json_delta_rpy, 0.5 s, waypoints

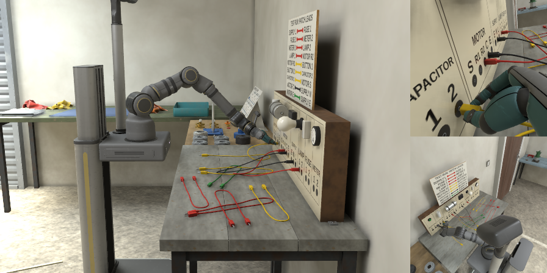R 663 35 78, 84 -4 -54, -5 -100 0, 0, tips 13 31 104, 13 49 105, 5 34 54. Base. Camera 367 -1822 499, -1 98 -21, 100 1 0

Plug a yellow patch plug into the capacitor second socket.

{"arm": {"position": {"x": 11.7, "y": 3.5, "z": 1.1}, "rotation": {"roll": 0.0, "pitch": -0.1, "yaw": 0.3}, "thumb": {"thumb_x": 3.6, "thumb_y": 28.8, "thumb_z": -15.8}, "index": {"index_x": 5.9, "index_y": -29.1, "index_z": -17.2}, "middle": {"middle_x": -0.1, "middle_y": -0.1, "middle_z": 0.0}}, "base": {"forward": 0.1, "left": -0.2, "turn_left": 0.0}}
